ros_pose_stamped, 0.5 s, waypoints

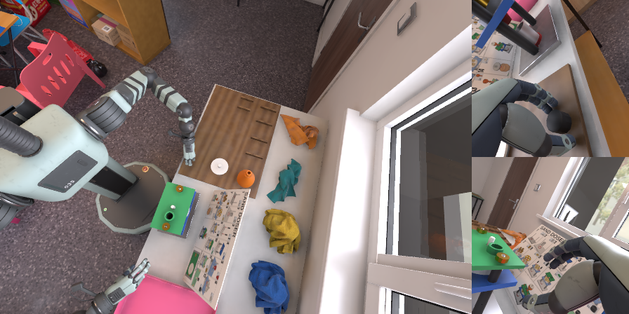R 481 -98 987, -14 64 -75, 49 71 51, 50, tips 13 8 105, 20 71 105, 5 71 105, -8 34 55. L 280 348 762, 0 0 -100, -71 71 0, 41, tips 13 -13 104, 20 -66 105, 5 -66 105, -8 -34 55. Base. Camera 625 131 1829, -14 33 -93, 79 60 10
right_pose: {position: {x: 0.4807, y: -0.0980, z: 0.9866}, orientation: {x: -0.216, y: -0.911, z: -0.317, w: 0.154}}
right_gripper: {position: 0.0495}
right_thumb: {thumb_x: 0.0129, thumb_y: 0.0084, thumb_z: 0.1048}
right_index: {index_x: 0.0202, index_y: 0.0705, index_z: 0.1055}
right_middle: {middle_x: 0.0051, middle_y: 0.0706, middle_z: 0.1054}
right_ring: {ring_x: -0.0083, ring_y: 0.0340, ring_z: 0.0552}
left_pose: {position: {x: 0.2800, y: 0.3483, z: 0.7619}, orientation: {x: 0.383, y: -0.924, z: -0.001, w: 0.000}}
left_gripper: {position: 0.0409}
left_thumb: {thumb_x: 0.0125, thumb_y: -0.0126, thumb_z: 0.1043}
left_index: {index_x: 0.0195, index_y: -0.0664, index_z: 0.1050}
left_middle: {middle_x: 0.0054, middle_y: -0.0658, middle_z: 0.1055}
left_ring: {ring_x: -0.0081, ring_y: -0.0338, ring_z: 0.0553}
base: {forward: 0.0000, left: 0.0000, turn_left: 0.000}

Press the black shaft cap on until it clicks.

right_pose: {position: {x: 0.4804, y: -0.0982, z: 0.9868}, orientation: {x: -0.213, y: -0.913, z: -0.313, w: 0.154}}
right_gripper: {position: 0.0496}
right_thumb: {thumb_x: 0.0125, thumb_y: 0.0079, thumb_z: 0.1048}
right_index: {index_x: 0.0202, index_y: 0.0707, index_z: 0.1055}
right_middle: {middle_x: 0.0051, middle_y: 0.0708, middle_z: 0.1054}
right_ring: {ring_x: -0.0083, ring_y: 0.0338, ring_z: 0.0550}
left_pose: {position: {x: 0.2811, y: 0.3492, z: 0.7608}, orientation: {x: 0.383, y: -0.924, z: -0.001, w: -0.002}}
left_gripper: {position: 0.0314}
left_thumb: {thumb_x: 0.0125, thumb_y: -0.0178, thumb_z: 0.1043}
left_index: {index_x: 0.0195, index_y: -0.0614, index_z: 0.1050}
left_middle: {middle_x: 0.0054, middle_y: -0.0607, middle_z: 0.1055}
left_ring: {ring_x: -0.0082, ring_y: -0.0338, ring_z: 0.0554}
base: {forward: 0.0000, left: 0.0002, turn_left: 0.001}
